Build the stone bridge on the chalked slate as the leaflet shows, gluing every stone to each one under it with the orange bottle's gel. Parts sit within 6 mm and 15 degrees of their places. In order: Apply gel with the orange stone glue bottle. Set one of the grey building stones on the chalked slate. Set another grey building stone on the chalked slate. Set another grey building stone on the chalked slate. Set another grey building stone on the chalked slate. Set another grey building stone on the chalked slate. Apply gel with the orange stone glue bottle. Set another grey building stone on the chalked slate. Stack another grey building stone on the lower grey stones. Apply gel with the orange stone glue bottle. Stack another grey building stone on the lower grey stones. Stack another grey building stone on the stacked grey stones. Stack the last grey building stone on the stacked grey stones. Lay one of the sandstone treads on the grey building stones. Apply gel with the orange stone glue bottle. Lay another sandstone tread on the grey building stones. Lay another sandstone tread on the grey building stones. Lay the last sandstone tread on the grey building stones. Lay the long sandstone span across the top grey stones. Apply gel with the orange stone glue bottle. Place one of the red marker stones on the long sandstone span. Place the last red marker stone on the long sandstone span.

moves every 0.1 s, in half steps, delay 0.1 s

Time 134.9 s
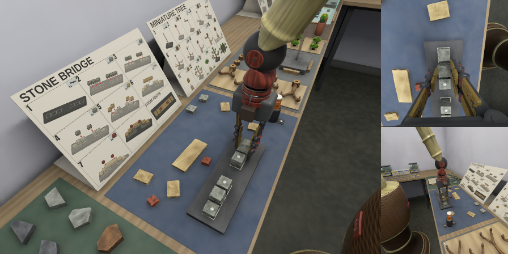C544 R534623357500600500585500448029e573462324

hold
hold
R502498500
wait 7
R502496500500500500514
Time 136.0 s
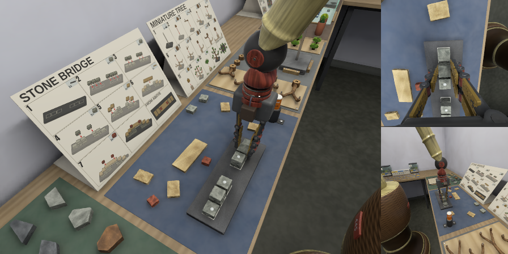C544 R534623357500600500585500448029e574462324

hold
hold
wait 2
R502498498
hold
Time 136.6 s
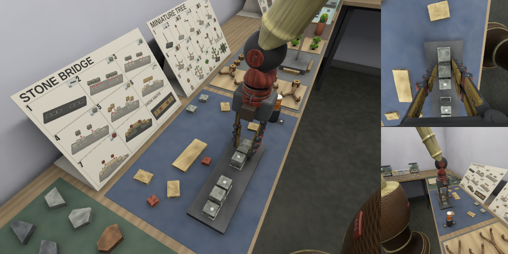C544 R534623357500600500585500448041e574462324

R502486498500502500500
R500466500500506500500
R486456520500524500500
R467462549500546500500
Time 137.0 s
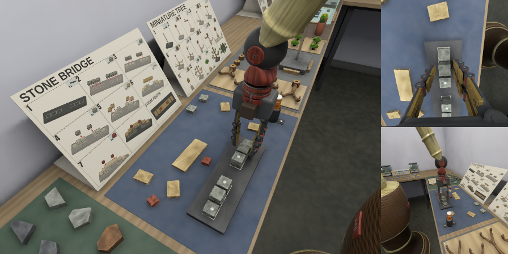C544 R534619357500600500583500445043e576459323

R453478573500562500500
R445494582500566500500
R445504582500566502500
R445508582500566502500
